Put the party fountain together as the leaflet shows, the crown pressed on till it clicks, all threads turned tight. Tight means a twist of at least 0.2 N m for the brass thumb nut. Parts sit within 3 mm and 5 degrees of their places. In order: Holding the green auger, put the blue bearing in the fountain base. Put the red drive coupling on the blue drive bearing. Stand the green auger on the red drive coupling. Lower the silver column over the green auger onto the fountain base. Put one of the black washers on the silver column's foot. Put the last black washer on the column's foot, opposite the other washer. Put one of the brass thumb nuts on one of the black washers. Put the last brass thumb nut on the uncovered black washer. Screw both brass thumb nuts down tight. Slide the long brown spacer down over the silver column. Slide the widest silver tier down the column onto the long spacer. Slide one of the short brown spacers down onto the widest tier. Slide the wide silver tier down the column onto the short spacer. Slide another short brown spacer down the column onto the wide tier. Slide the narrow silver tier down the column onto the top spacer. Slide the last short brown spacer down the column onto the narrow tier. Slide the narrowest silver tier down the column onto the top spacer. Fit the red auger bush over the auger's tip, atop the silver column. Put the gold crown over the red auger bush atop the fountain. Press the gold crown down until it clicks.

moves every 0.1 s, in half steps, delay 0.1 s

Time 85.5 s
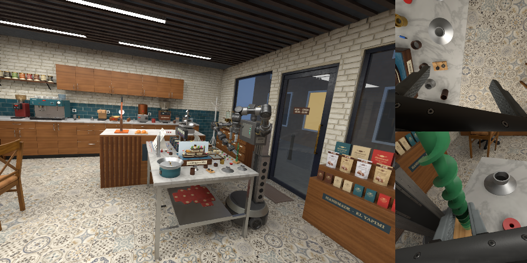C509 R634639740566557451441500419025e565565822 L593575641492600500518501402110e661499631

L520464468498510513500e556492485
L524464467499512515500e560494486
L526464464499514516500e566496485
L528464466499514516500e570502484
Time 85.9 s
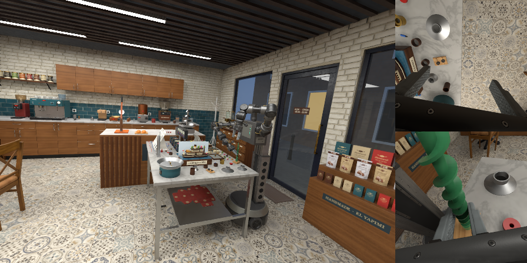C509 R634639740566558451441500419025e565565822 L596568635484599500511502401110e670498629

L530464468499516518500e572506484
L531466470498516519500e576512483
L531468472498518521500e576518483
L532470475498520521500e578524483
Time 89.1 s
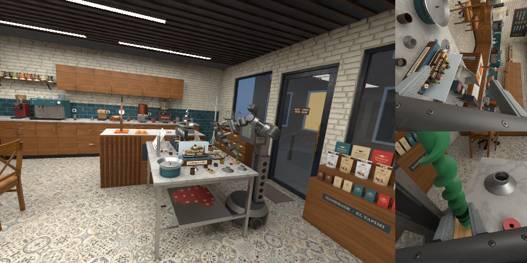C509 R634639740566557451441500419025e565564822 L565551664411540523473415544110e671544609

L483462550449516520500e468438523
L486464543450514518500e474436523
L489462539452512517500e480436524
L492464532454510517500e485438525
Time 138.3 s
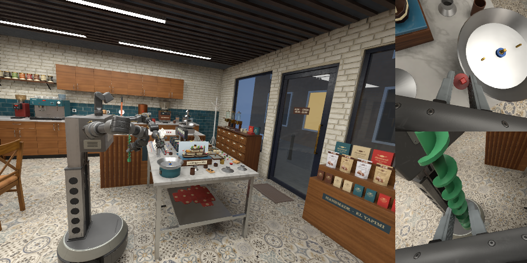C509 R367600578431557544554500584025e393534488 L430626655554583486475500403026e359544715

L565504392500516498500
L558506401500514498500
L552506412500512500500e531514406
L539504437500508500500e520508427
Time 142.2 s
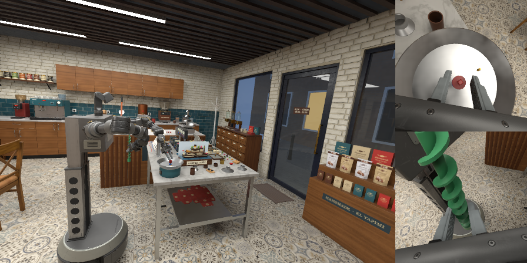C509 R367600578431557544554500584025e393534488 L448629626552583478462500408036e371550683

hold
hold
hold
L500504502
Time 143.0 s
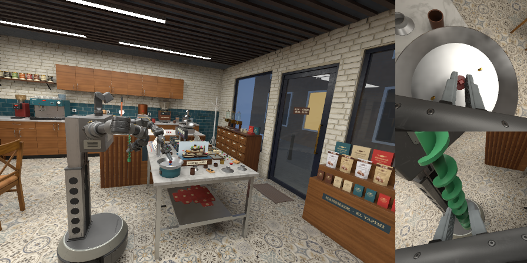C509 R367600578431557544554500584025e393534488 L448631626552582478462500408015e371552683

L498538500
L498544500
L500544500
L498540500
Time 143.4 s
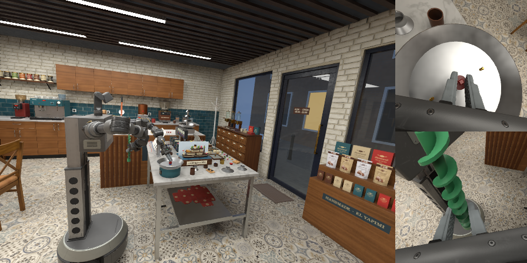C509 R367600578431558544554500584025e393534488 L448633626553582478462500408015e371554683

hold
hold
hold
L498544500
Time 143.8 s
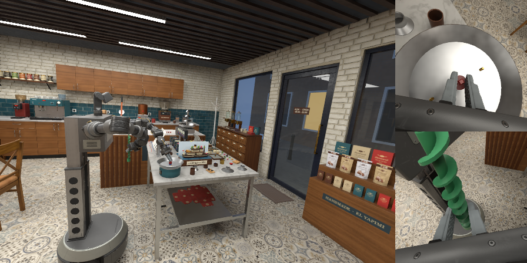C509 R366600578431558544554500584025e393534488 L448633626554581478462500408015e371554684

L498548500
L498552500
L498554500
L498556500
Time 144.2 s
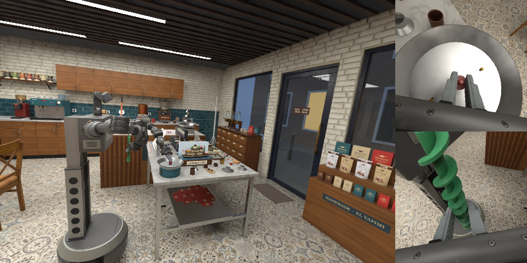C509 R366600578431558544554500584025e393534488 L448633626555580478462500407015e371555684

hold
hold
R524502510500510500500 L496540501
R541502521500522500500 L494522501
R564502536500540502500 L491492504
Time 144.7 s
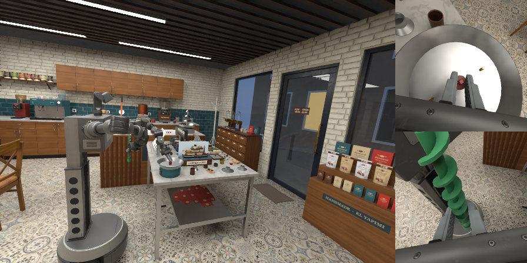C509 R368600579433558547557500582025e393535488 L448633626555581478462500407015e371555684

R581500550502556502500 L485460507
R593498559502570500500e488520478 L476440521e488448531
R600498566500578498500 L463444540500502498500e482452556
R605498569500580498500 L448474567497504496500e470468589
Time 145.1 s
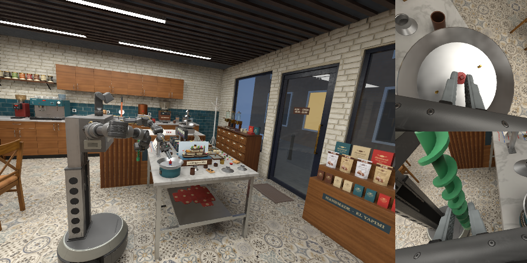C509 R385600589456557569585500553025e391539484 L444625628552582478462500408015e370548687

R612500572500582500500 L440498591497504494500e459492614
R612502572500582500500 L433512605497504494500e447502624
R611502570500582498500 L429514605497504494500e437510624
R607500569500580498500 L428512602497506494500e431512615
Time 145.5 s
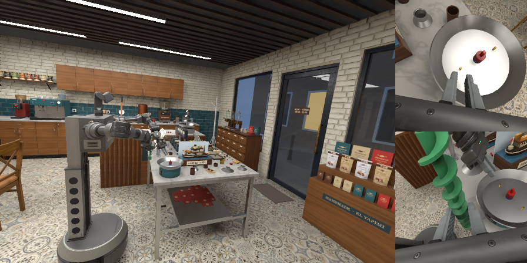C509 R407601603500558582600501500025e393541487 L432625647555580476459500409015e362545708

R609500567500582498500 L428514600497506494500e418514614
R609502567500582498500 L430516599495506495500e412514605
R608502565500580498500 L432518601495504495500e405518598
R598498563500572498500 L432516601497504494500
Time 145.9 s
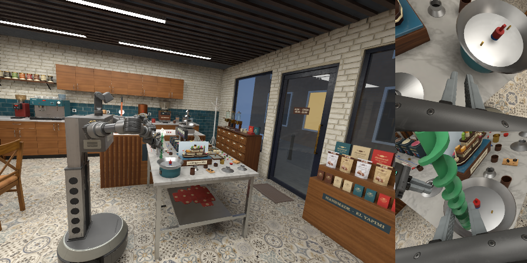C509 R430601617543558569584500446025e403536506 L418627667558577471456500410015e346547731

R586496555500564498500 L428518602497504494500
R563494539500550498500 L428518602497504494500
R539498523500532498500 L430518599497504493540
R518508511500516498500 L431518597497506493540
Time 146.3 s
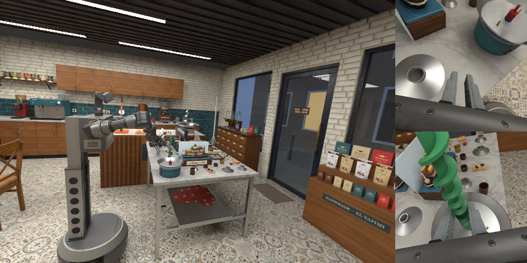C509 R445601627567558546557500418025e408529537 L403631688560573468454500411015e324552749

R506520501 L431518597497506494540e380516544
R502526498500502500500 L434516598497504494538e384510531
R502524498 L434518600497504494500e390510523
L434520600495504495500
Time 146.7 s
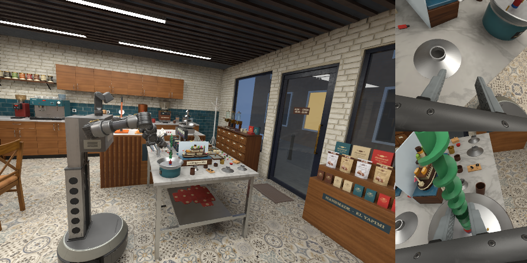C509 R447605627569558543553500415025e409530543 L390634709562570465451500413057e299556758

R498504500 L434520602495504493500
L437518604497504493500
L441518605497504494500
L448520608497502494500
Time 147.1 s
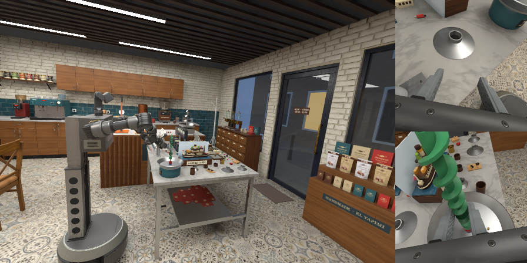C509 R447606627569558543553500415025e409532543 L376638730564566461448500415064e279559761

L456522610497502494500
L470524616497502493500
L486524617495500493500
L502526606495500493500
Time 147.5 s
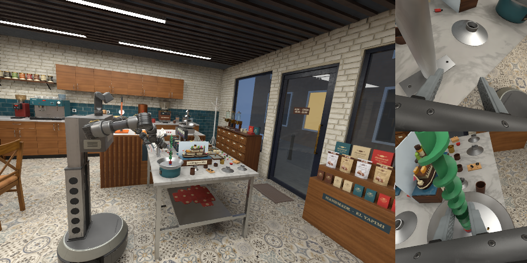C509 R447606627569558543553500415025e409532543 L368642753567561458446500416064e271561760

L514524591497500494500
L517520566499500496500
L512512542499500496500
L506506519
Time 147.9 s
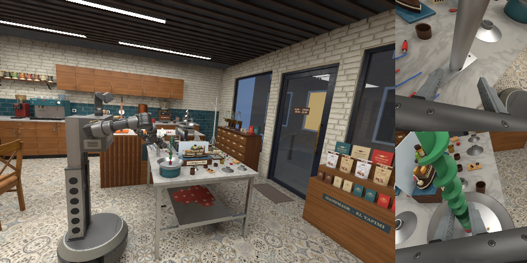C509 R447606627569558543553500415025e409532543 L371647770568558456446500416064e281566760

hold
hold
L502498500
hold
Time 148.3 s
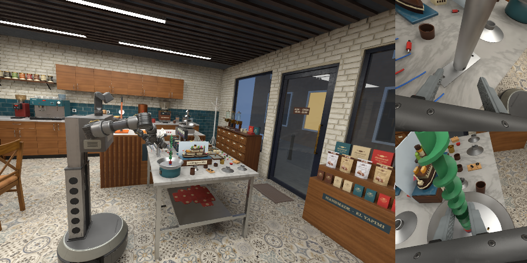C509 R447606627569558543553500415025e409532543 L371648772569557456446500416064e283568760

hold
hold
R501502504
R503504506
R503508506
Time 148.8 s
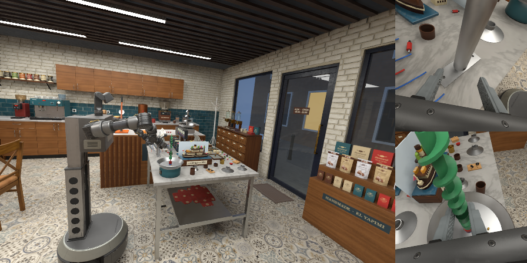C509 R447606627569558543553500415025e409532543 L371647772569557456446500416064e283568760

R501510504
R500512502
R500512500
R500516500
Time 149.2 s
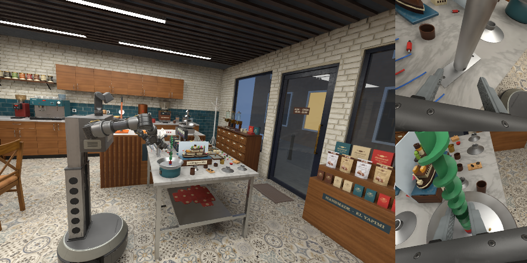C509 R447608628569558543553500415025e410533544 L371647772569557456446500416064e283568760

R500518500
R500518500
R500514498
R500508498
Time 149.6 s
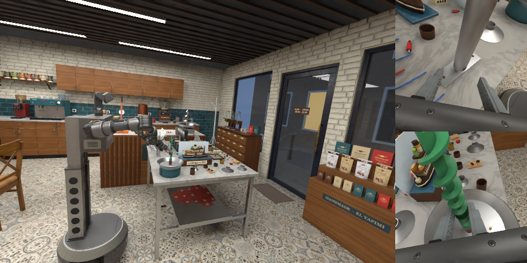C509 R447611628569558543553500415025e410536545 L371647772569557456446500416064e283568760

hold
R500500500
R500500500
hold
R500500500500500500525 L505502495
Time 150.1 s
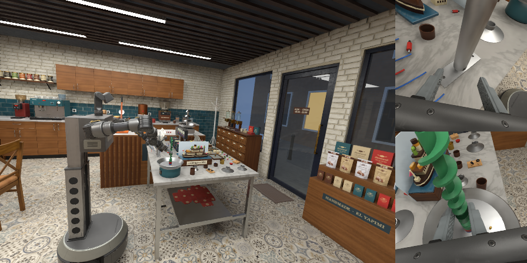C509 R447612628569558543553500415025e411537544 L371647772569557456446500416064e283568760

L514504489
L529508482
L542512476
R493498495 L545512471
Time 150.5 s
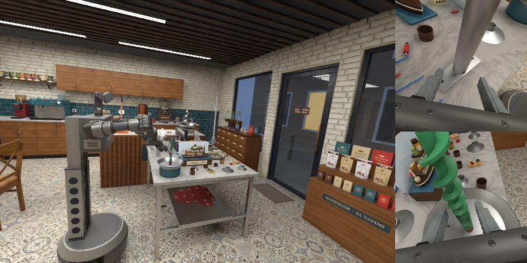C509 R447612628569558543553500415050e411537545 L375649769569557456446500416064e285569760

R481494487 L542510474
R463488477 L534508477
R449484467e494472489 L531504480
R449484467 L525502483
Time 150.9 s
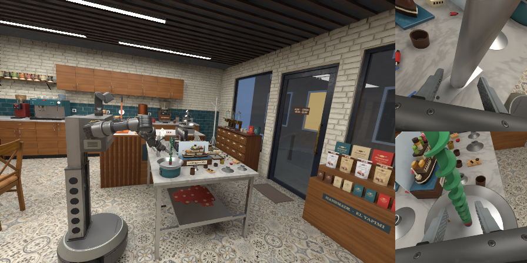C509 R442611625569558543553500415050e410536543 L383651764569557456446500416064e291571759

R458488472 L524500485
R474494483500500500500 L516502489
R488496492
hold
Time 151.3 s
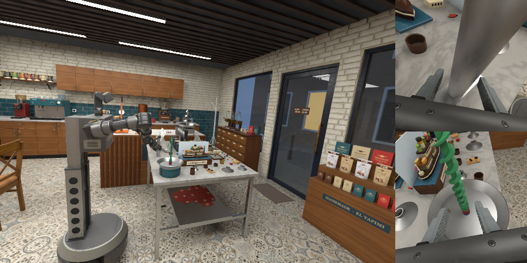C509 R435609620569558543553500415050e409531542 L387651761569557456446500416064e294572758

hold
R500500500 L500500500500500500465
hold
hold
hold
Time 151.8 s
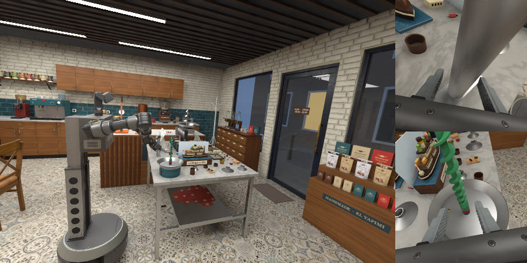C509 R435609620569558543553500415050e409531542 L387651761569557456446500416060e294572758

hold
hold
hold
hold
R503500485 L500484500
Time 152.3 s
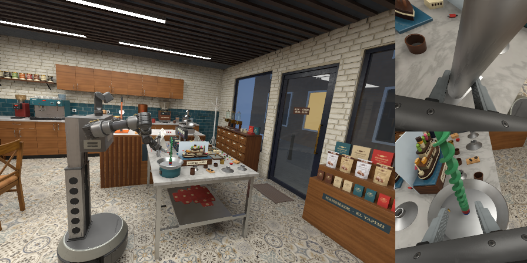C509 R435609620569558543553500415050e409531542 L387651761569557456446500416039e294572758

R510500468 L502464498
R517500442 L507438484
R525498420e492514394 L514424465
R529498399e482524365 L526416436
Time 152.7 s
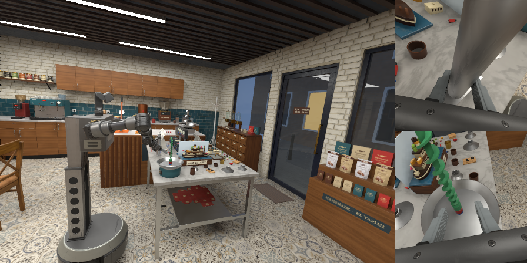C509 R437609613569558543553499415050e409532534 L388644760569558456446500416039e292568759

R534498390e469532351 L535418418
R535500385e454538346 L541420406
R535500387e444536358 L541420406
R533500396e442534379 L543418406
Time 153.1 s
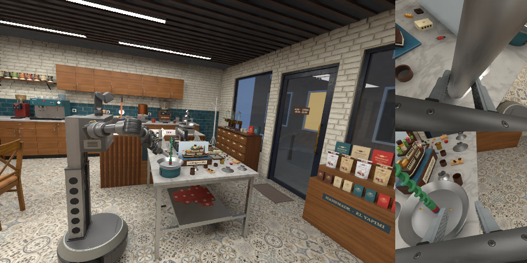C509 R444609590569558543553500415050e403538505 L396628743569558456446500416039e290560760

R528498411e448524408 L541420408
R520500435 L541420406
R513498461 L541420406
R506500480 L541420408e543460490
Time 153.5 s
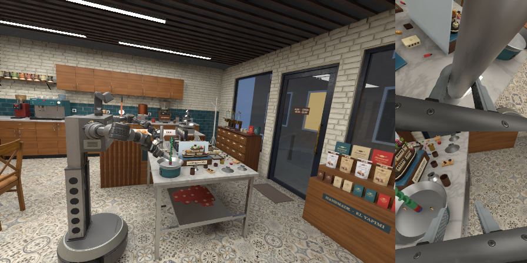C509 R449609574569558543553500415050e393543485 L404611724569558456446500416039e294554759

L542422410
L543422408
L543420404
L541420405
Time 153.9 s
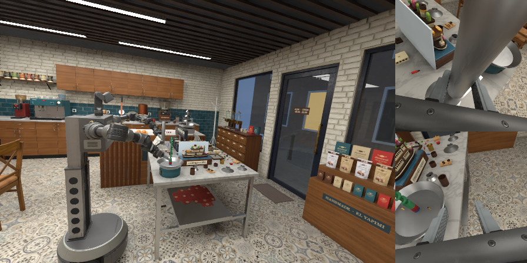C509 R450609573569558543553500415050e391544483 L413596705569558456446500416039e304546757

L539422407
L541422408e566446461
L541422408e567444454
L543422406e569442446
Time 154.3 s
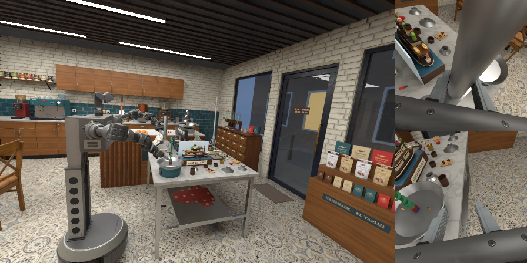C509 R450609573569558543553500415050e391544483 L421581686569558456446500416039e317536750

L541424405e564444443
L542424402500502498500e565444434
L542426402
L544434400
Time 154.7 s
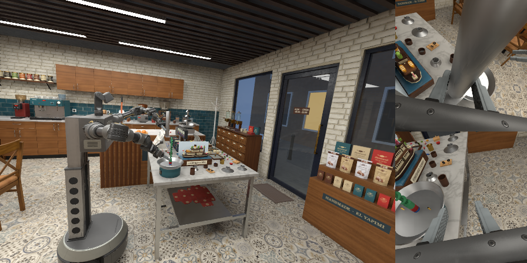C509 R450609573569558543553500415050e391544483 L430566667568558455445500416039e331524738

L545440396
L546454391
L548468389
L545488397e557484407
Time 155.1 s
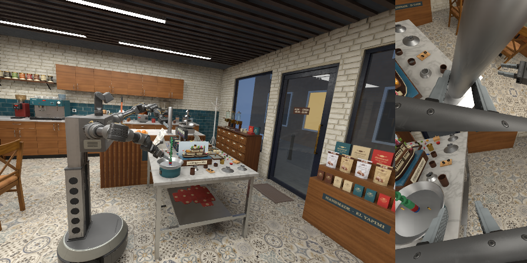C509 R450609573569558543553500415050e391544483 L439555645568558455445500416039e344516721

L539502409
L528508433
L518508458
L509508484
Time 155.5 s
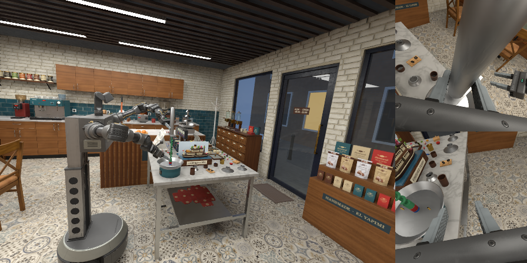C509 R450609572569558543553500415050e391544483 L447556628568558455445500416039e354514704

L502512498
L497512505
L496510503
L498506500
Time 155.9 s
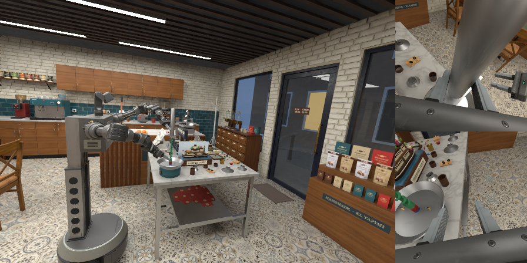C509 R450609573569558543553500415050e391544483 L447558627568557455445500416039e356516703

hold
hold
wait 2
L498498500500500500500
L498504498
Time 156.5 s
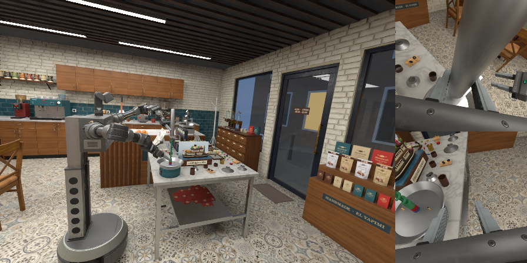C509 R450609573569558543553500415050e391544483 L447559627568558455445500416039e356517703

L500516498
L499528496
L499534496
L498534498
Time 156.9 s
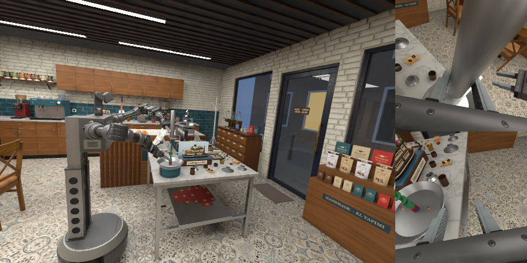C509 R450609573569558543553500415050e391544483 L448563626568558455445500416039e357519703

L498534500
L498534500
L498540500500502500500
L498556500
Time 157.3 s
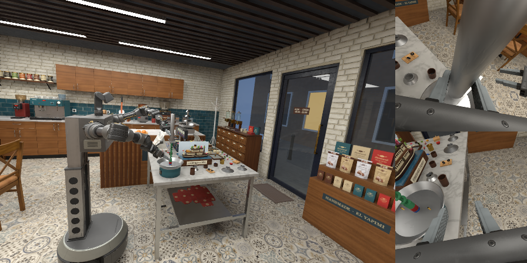C509 R450609573569558543553500415050e391544483 L448571626568558455445500416039e359523704

L498576502e513542506
L498594500e515554505
L498598500e517562503
L498602500e515568503
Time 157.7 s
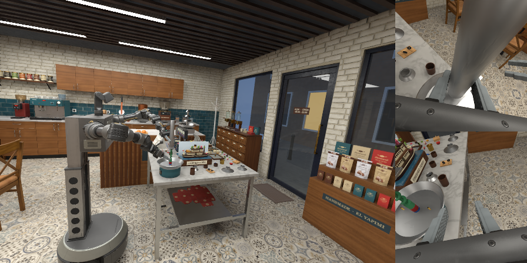C509 R450609573569558543553500415050e391544483 L448587626568558455445500417039e361531705

L498598500e513566502
L496600501e514570497
L498592500e508564498
L498578500
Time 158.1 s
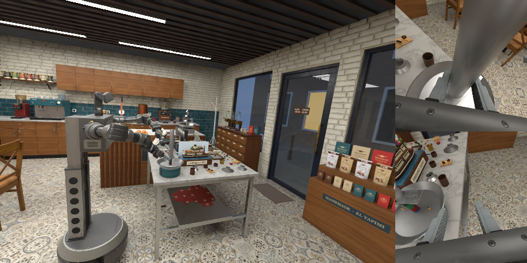C509 R450609573569558543553500415050e391544483 L448608626568558455445500417039e364545705

L498558500
L496540501
L498528500
L498518500
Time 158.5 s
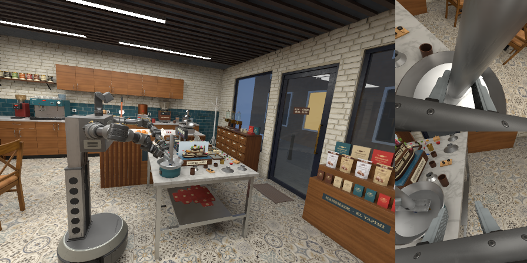C509 R450609573569558543553500415050e391544483 L448620626568558455445500417039e365555705

hold
L498500500
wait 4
L498496500
hold
hold
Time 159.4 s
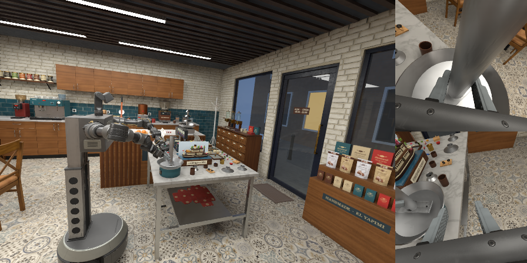C509 R450609573569558543553500415050e391544483 L447622626568558455445500417039e365557704

hold
L500494498500498500500
L502492498
L502496498
L500502500
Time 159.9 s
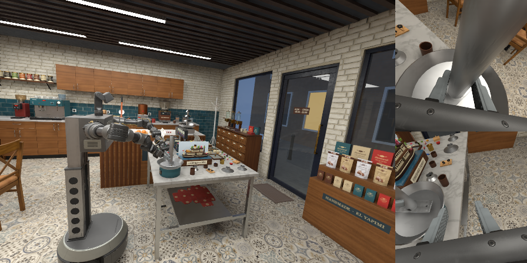C509 R450609573569558543553500415050e391544483 L448621626568558456445500416039e365556704

hold
hold
hold
L500502500
L500506500
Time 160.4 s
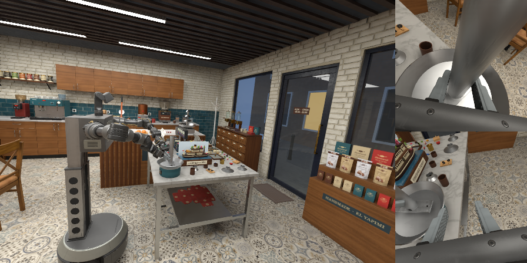C509 R450609573569558543553500415050e391544483 L448622626568558455445500416039e365557704

L498510500
L498512500
L498516500
L498524500
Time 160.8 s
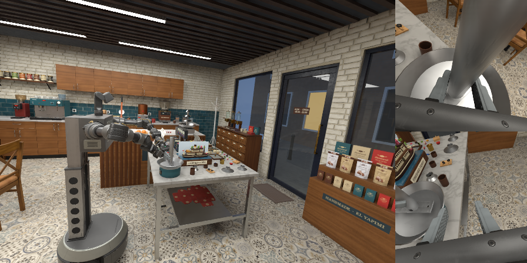C509 R450609573569558543553500415050e391544483 L448623626569557455445500416039e365558704

L498530500
L500534500
L500536502
hold
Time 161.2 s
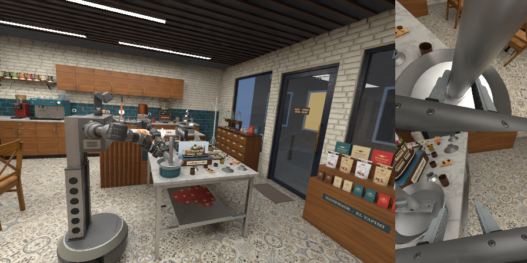C509 R449608573569558543553500415050e391544483 L448623625570556455445501416039e365559704

hold
L498528502
L498518500
L498508500
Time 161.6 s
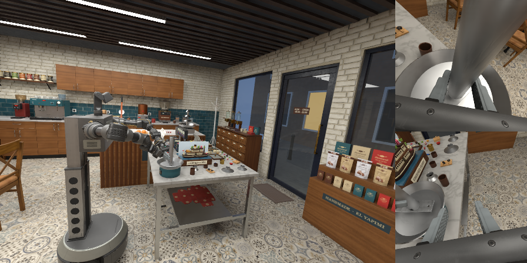C509 R449609572569558543553500415050e391544483 L448623625570555455445500416039e365560704

L498498500
L498494500
L498490500
hold
